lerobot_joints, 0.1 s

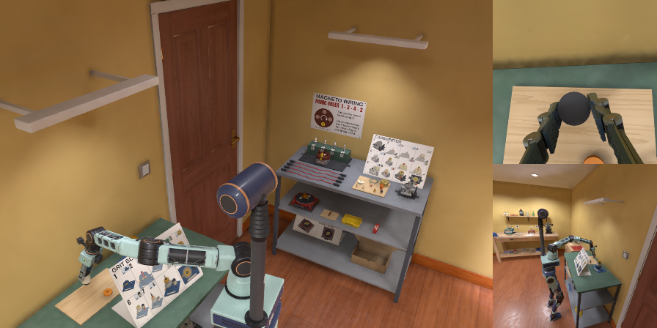R joints -31 78 -62 55 74 53 -27, 797 92 928, 40 3 -92, 7 -100 0, 41. Torso joints 429. Base. Camera -415 1130 2307, 32 -82 -48, -93 -37 1
{"j1.pos": -31.0, "j2.pos": 78.0, "j3.pos": -61.5, "j4.pos": 55.4, "j5.pos": 73.9, "j6.pos": 53.1, "j7.pos": -26.8, "grip.pos": 30, "t1.pos": 428.8, "forward.pos": 0.0, "left.pos": 0.0, "turn_left.pos": 0.0}

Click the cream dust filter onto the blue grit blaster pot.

{"j1.pos": -30.7, "j2.pos": 76.7, "j3.pos": -61.2, "j4.pos": 56.8, "j5.pos": 73.9, "j6.pos": 53.3, "j7.pos": -28.9, "grip.pos": 23, "t1.pos": 428.9, "forward.pos": 0.1, "left.pos": -0.1, "turn_left.pos": 0.0}
